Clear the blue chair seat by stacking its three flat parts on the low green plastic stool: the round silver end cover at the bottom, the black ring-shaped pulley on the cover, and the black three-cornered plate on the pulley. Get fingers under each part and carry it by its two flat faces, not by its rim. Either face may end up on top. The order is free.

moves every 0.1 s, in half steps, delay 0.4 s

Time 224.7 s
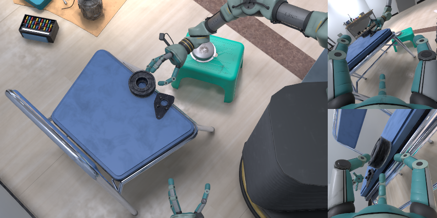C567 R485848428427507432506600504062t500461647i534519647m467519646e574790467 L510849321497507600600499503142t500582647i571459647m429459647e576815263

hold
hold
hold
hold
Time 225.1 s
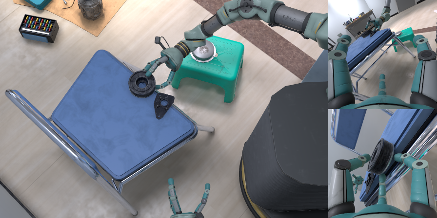C567 R481848424427507432506600504062t500461647i534519647m467519646e571791464 L510849321497507600600499503142t500582647i571459647m429459647e576815263

hold
R500496498
hold
R500496496
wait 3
Rt500505500i496498500m504498500
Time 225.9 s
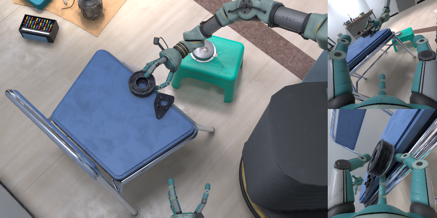C567 R480848424427507432506600505062t500461647i534519647m467519646e571791463 L510849321497507600600499503142t500582647i571459647m429459647e576815263

hold
Rt500505500i496498500m504498500
Rt500505500i496497500m504498500
Rt500505500i496497500m504498500
Rt500505500i496497500m504498500
Rt500505500i495498500m504498500
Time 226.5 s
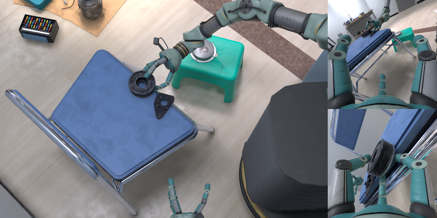C567 R480848424427507432506600504055t500465647i531518647m470518646e570791463 L510849321497507600600499503142t500582647i571459647m429459647e576815263

R502496500t500500499i495498500m504497500
Rt500500499i500500499
Ri501500500m504497500
Rm504497500
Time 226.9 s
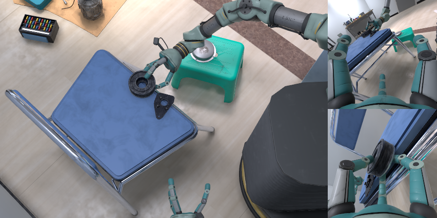C567 R480848424427507432506600504046t500469647i527515647m474516646e570791463 L510849321497507600600499503142t500582647i571459647m429459647e576815263

Rt500500501m504497500
Ri501500500m505496500
Rm505496499
Rt500500499m506495499
Rm506495499
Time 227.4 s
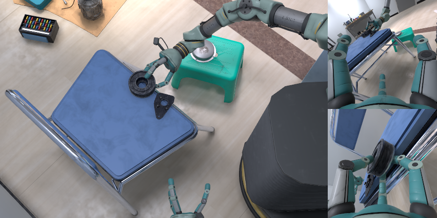C567 R480848424427507432506600505043t500468647i526515647m477514647e571791463 L510849321497507600600499503142t500582647i571459647m429459647e576815263

hold
Rm505494499
Rm505494499
Rm505493499
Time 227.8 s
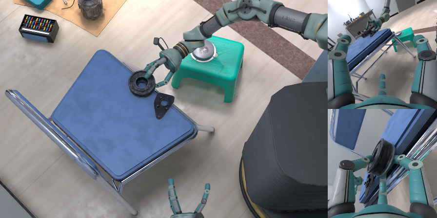C567 R480848424427507432506600505041t500468647i526515647m481514648e571791463 L510849321497507600600499503142t500582647i571459647m429459647e576815263

Rm506493499
Rm506493498
Rm507493498
Rt500503500i496498499m505493497
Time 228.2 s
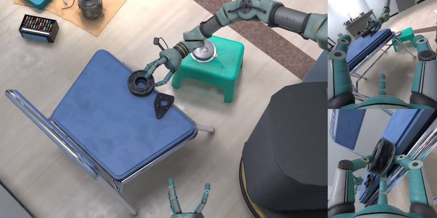C567 R480848424427507432506600505039t500467646i526515647m484513648e571791463 L510849321497507600600499503142t500582647i571459647m429459647e576815263

Rt500517494i479488491m520484486
Rt500530486i466480478m532476471
Rt500535482i464479472m537473461
Rt500535481i477481481m528473468
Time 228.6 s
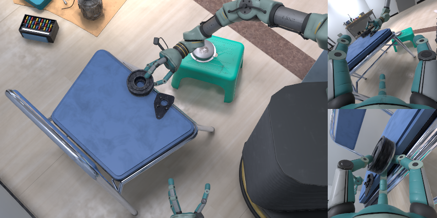C567 R480848424427507432506600505037t500467647i526515647m488511648e571791463 L510849321497507600600499503142t500582647i571459647m429459647e576815263

R502498500502500500500t500537480i481481484m525473471
Rt500535481
Ri481480484m524472471
hold
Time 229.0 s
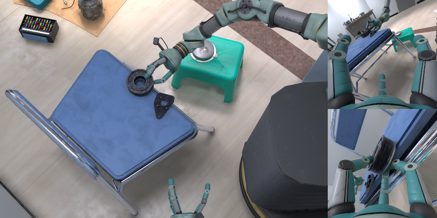C567 R480847423427507432506600504021t500469646i510511640m499510643e570791463 L510849321497507600600499503142t500582647i571459647m429459647e576815263

Ri482479484m524471471
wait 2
R506484502i483479484m523470471
R510470506e503472520
R523460521t500536480i484479485m522470472e511460534
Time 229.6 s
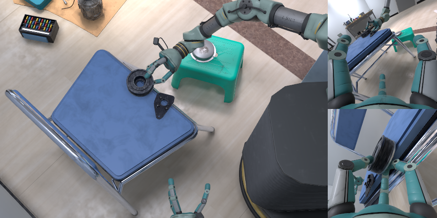C567 R480847424427507432506600504021t500469646i510510641m499510643e570791463 L510849321497507600600499503142t500582647i571459647m429459647e576815263

R537458535i475482479m521469471
R558470554
R574486568
R576506576500508502500t500537480i476482479m520469472
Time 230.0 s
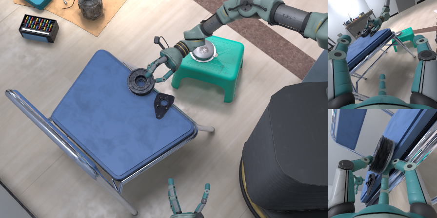C567 R481845425427508432506600505021t500468646i511509641m500509643e571787466 L510849322497507600600499503142t500582647i571459647m429459647e576815263

R564522576500516500500
R536534563500528500500m519468473
R515544550498536500500
R505548542500542500500
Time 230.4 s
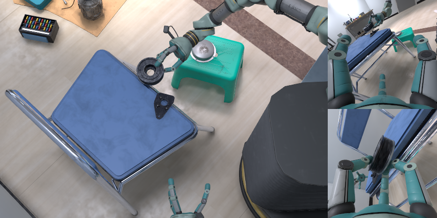C567 R491842434427508432506600505021t500468646i510510641m500510643e578782474 L510849321497507600600499503142t500582647i571459647m429459647e576815263

R505550540500544498500
R511548542500544498500m518467474
R515546542500544498500
R523546545500544498500
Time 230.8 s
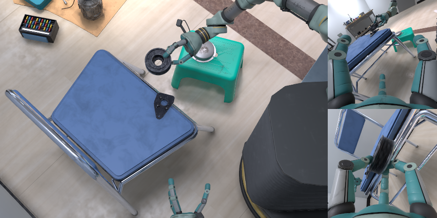C567 R497849446416509446508600504020t500468646i510510641m500509643e586785479 L510849321497507600600499503142t500582647i571459647m429459647e576815263

R529544545500544498500m517466474e518536493
R537542547500544500500e516536490
R539540547502544500500
R547540547502544500500t501537479m516465475
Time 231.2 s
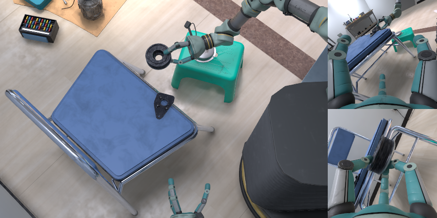C567 R498859455405510471510599502020t500468646i510510641m499509643e590791478 L510849321497507600600499503142t500582647i571459647m429459647e576815263

R553538546502542498500
R561536544500542498500
R565534544500544498500
R571534542500544500500t501538479m515465476
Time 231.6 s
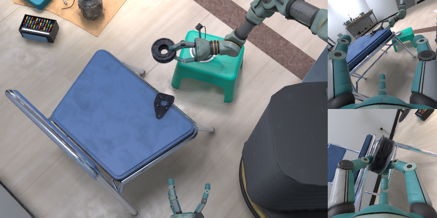C567 R505868465401512501512599498020t500468646i509510641m499509643e595799477 L510849321497507600600499503142t500582647i571459647m429459647e576815263

R577532540502544500500
R583530538502544500500
R587528537502544498500
R591524535502542498500
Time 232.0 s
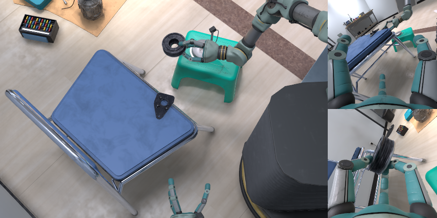C567 R517876474405514527513599495020t500468646i509510641m499509644e601805476 L510849321497507600600499503142t500582647i571459647m429459647e576815263

R591522529500542498500e534532487
R579522522500536498500e526528485
R562524518498528496500t501538479m514465477
R536526511494516492500
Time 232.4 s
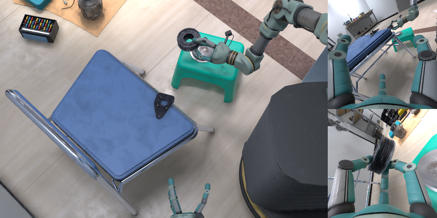C567 R533882482416515552513599492020t500468646i509510641m499509644e608811474 L510849321497507600600499503142t500582647i571459647m429459647e576815263

R516530504490506490500
R504530500488502488500
R500530500488500488500
R500528500490500488500t501538478m513465477
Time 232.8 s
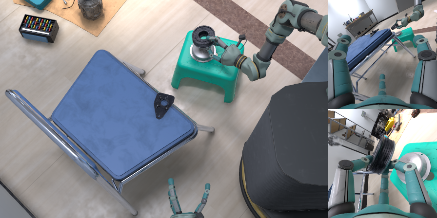C567 R544887486427518565514598488020t500468646i509510641m499509644e612815472 L510849321497507600600499503142t500582647i571459647m429459647e576815263

R500524500492500490500
R500514498494500494500
hold
Rt501538478m513465478
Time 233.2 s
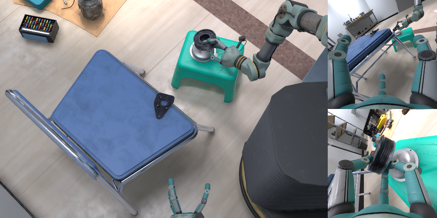C567 R545894486430530565522595480020t500468646i509510641m499509644e611815472 L510849321497507600600499503142t500582647i571459647m429459647e576815263

R502494500
hold
hold
R498498498
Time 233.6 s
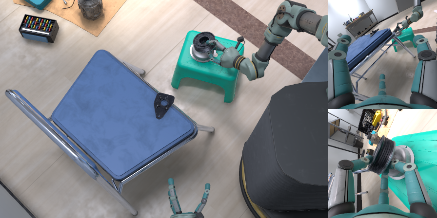C567 R545897486431534564525594477020t500468646i508510641m498509644e611815472 L510849322497507600600499503142t500582647i571459647m429459647e576815263

R496504496
R494506496
R494506496
R494506496
R496508496
R498508496
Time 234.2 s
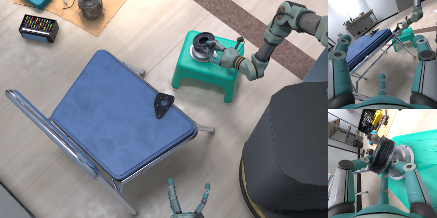C567 R545898486431534564525594477020t500468646i508510641m498509644e610816471 L510849321497507600600499503142t500582647i571459647m429459647e576815263

R500506500
R500508498
R500508500
R502506498t501538478i478485481m514464476
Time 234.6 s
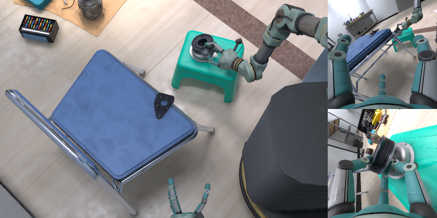C567 R544900485431534564525594477020t500468646i508510641m498509644e609818469 L510849321497507600600499503142t500582647i571459647m429459647e576815263

R502494500
hold
Rt500536482i479482480m530475465
hold
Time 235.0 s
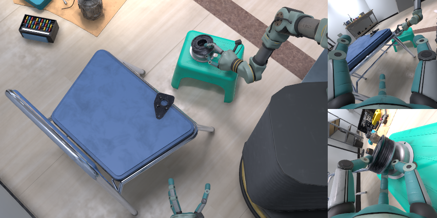C567 R543902485430533564525594478019t500468646i508509640m497509644e609819467 L510849321497507600600499503142t500582647i571459647m429459647e576815263

hold
hold
R504494494t500530487i481485485m525480475
R508494492498500498500t500512496i492494495m510491492
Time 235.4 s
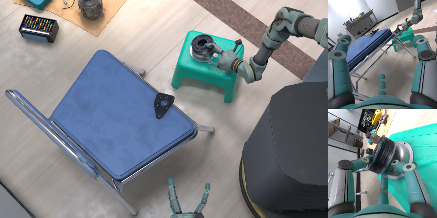C567 R544901485431533564525594478020t500468646i508510640m498509644e609819467 L510849321497507600600499503142t500582647i571459647m429459647e576815263

R512494488t500499500i500500501m499500500
R514494486t500498500i501500500m498500500
R523494481t500497500i502500500m498500500
R529494475t500496500i504500500m498500499
R533496473t500490500i516505502m483506500
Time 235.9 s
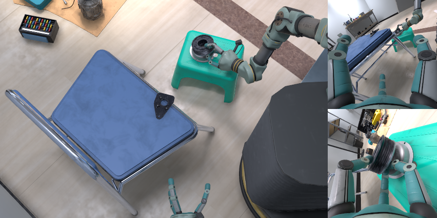C567 R544901484431534564525594477022t500468646i509511641m498511644e610818468 L510849321497507600600499503142t500582647i571459647m429459647e576815263

R529496473t500492501i521507504m472511500
R521496483t500496501i523508504m469512500
R510498490t500502501i512503503m482503501
Rt500505500i503500501m495498501
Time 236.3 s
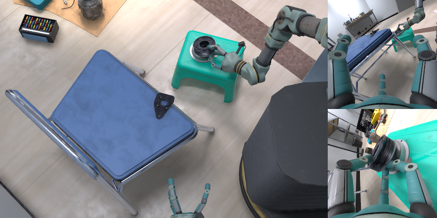C567 R548901481431535563526594477029t500464646i512513642m495513645e612819468 L510849321497507600600499503142t500582647i571459647m429459647e576815263

Rt500506499m502496501
Rt500504500i498498500
R500494498t500504500i497498500m502498500
R496480494502496502500t500511500i490494500m508495500
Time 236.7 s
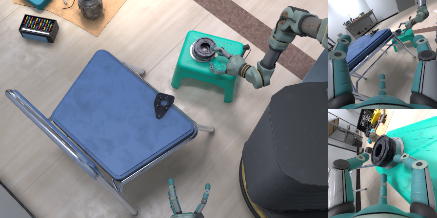C567 R551901478431535563526594477064t500459647i534520646m466522646e614820468 L510849321497507600600499503142t500582647i571459647m429459647e576815263

R488462490504490504500t500512500i490494500m510494500
R475438479504482506500t500511500i490494500m510494500
R459422471504474508500t500505500i496497500m504498500
R439428458504466510500t500502500i497498500m504498500
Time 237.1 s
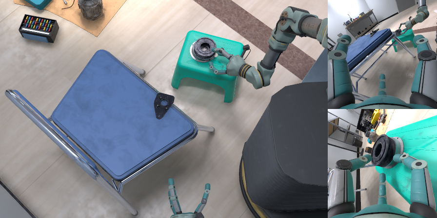C567 R551901478431535563526594477055t500465647i531518646m468518646e614819469 L510849321497507600600499503142t500582647i571459647m429459647e576815263

R425444454502460510500t500504498i495497498m505497498e463466517
R420458448502458510500t500501500i499500500m502499500
R422462446500456508500
R428464444500456508500t500498501
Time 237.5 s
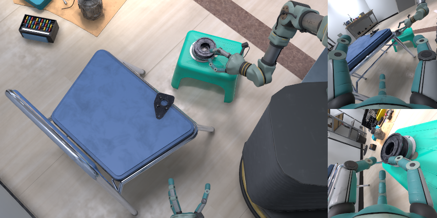C567 R546890474423531555525595482033t500477647i521512647m478513646e613813474 L510849321497507600600499503142t500582647i571459647m429459647e576815263

R432462442500456508500
R438462440500456508500
R442460438500456508500
R448460438500456508500
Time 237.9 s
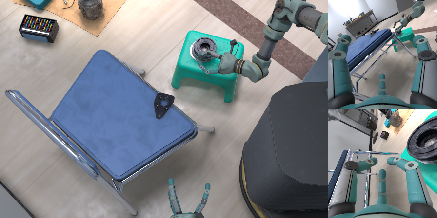C567 R533883465411526537523596488028t500478646i519511646m481511646e607809475 L510849321497507600600499503142t500582647i571459647m429459647e576815263

R454458437500456508500
R460456437500456506500e466472503
R466456435498456506500e466470503
R472454435498456508500e466470501
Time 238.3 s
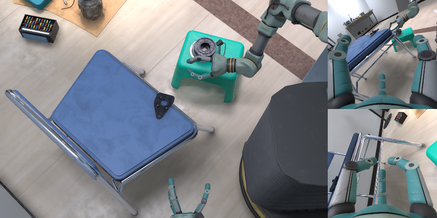C567 R520876452403521508521598494030t500477647i520512646m480512646e601804476 L510849321497507600600499503142t500582647i571459647m429459647e576815263

R478456437498456508500
R484454439500458508500
R490454440500458508500
R496452440500456508500
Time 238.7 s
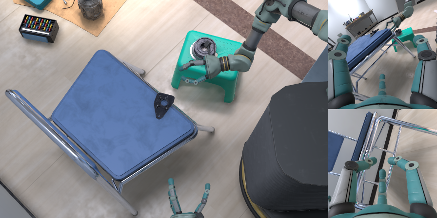C567 R513870442403517485518598499030t500477647i520512646m480512646e596800477 L510849321497507600600499503142t500582647i571459647m429459647e576815263

R500452444500456508500
R504452448500456508500
R507456452500460506500
R509462460500466506500
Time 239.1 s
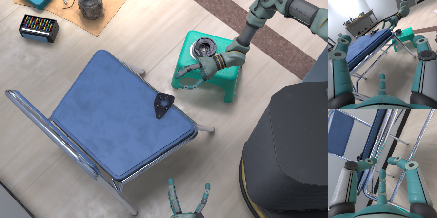C567 R509861428410512457512599502030t500477647i520512646m480512646e591794477 L510849321497507600600499503142t500582647i571459647m429459647e576815263

R509472470500476504500
R507482482500486502500
hold
hold
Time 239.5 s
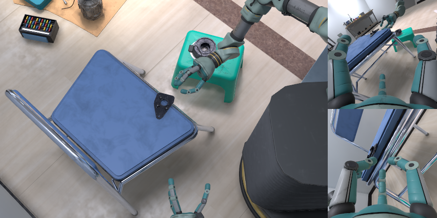C567 R510853418424508436507600505030t500477647i520512646m480512646e587789478 L510849321497507600600499503142t500582647i571459647m429459647e576815263

hold
R492496492500500502500
R482498483
R475498475
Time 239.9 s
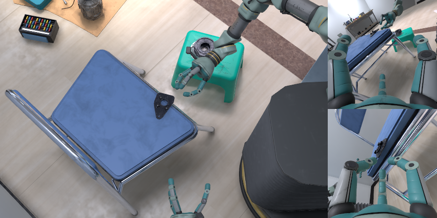C567 R511851415430507429505600505030t500477647i520512646m480512646e586788478 L510849321497507600600499503142t500582647i571459647m429459647e576815263

R475498473
R475494473500498500500
R475494471
R475492473
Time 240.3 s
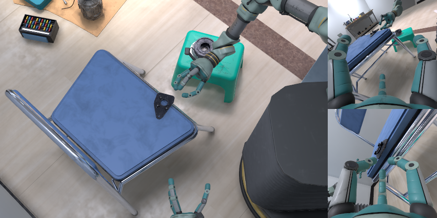C567 R509851413430507429505600505030t500477647i520512646m480512646e584789476 L510849321497507600600499503142t500582647i571459647m429459647e576815263

R479492473
R481492477
R485492482
R490492490
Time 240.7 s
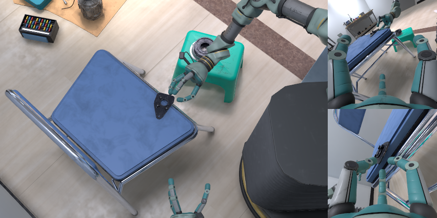C567 R504850408430507428505600505030t500477647i520512646m480512646e581790473 L510849321497507600600499503142t500582647i571459647m429459647e576815263

R496494494
hold
hold
hold
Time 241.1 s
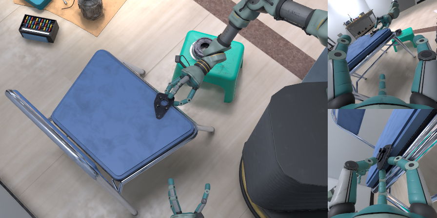C567 R501849405430507429505600505030t500477647i520512646m480512646e578790471 L510849321497507600600499503142t500582647i571459647m429459647e576815263

Rt500504500i497498500m503498500
Rt500505500i496498500
Rt500505500i496498500m504498500
Rt500505500i496497500m504498500
Rt500505500i496497500m504498500
Rt500500499i496497500m504498500
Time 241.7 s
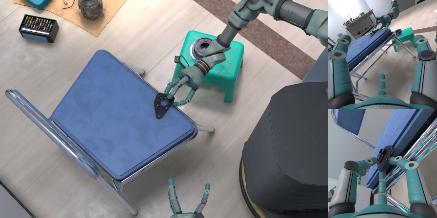C567 R501849405430507429505600505027t500479647i519511647m481511646e578790471 L510849321497507600600499503142t500582647i571459647m429459647e576815263

Rt500499499i495497499m504497500
Ri495497499m499500500
Ri495497500
Ri496497500
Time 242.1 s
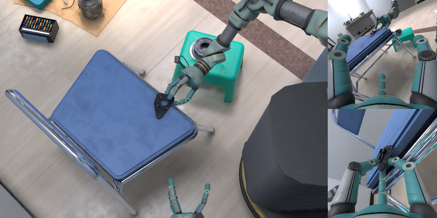C567 R501849405430507429505600505018t500483647i515509647m485509647e578790471 L510849321497507600600499503142t500582647i571459647m429459647e576815263

Ri495496500
Ri497497499
Rt500512494i484489489m516491491
Rt500525486i472482474m530483478
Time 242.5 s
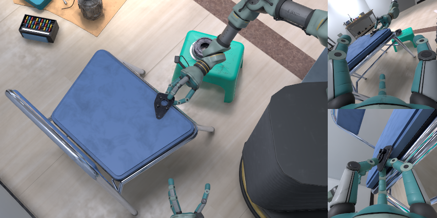C567 R501849405430507429505600505016t500481646i510507647m486509647e578790471 L510849321497507600600499503142t500582647i571459647m429459647e576815263

Rt500533478i465477462m536479467
Ri469478466m530481471
Ri470478467
hold
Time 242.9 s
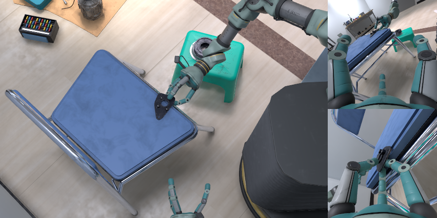C567 R501849405430507429505600505008t500483646i504506646m491506644e578790471 L510849321497507600600499503142t500582647i571459647m429459647e576815263

Ri470477467
hold
R502496500
R504484502e496488504
R508472506
R521462521i471476467
R537464535
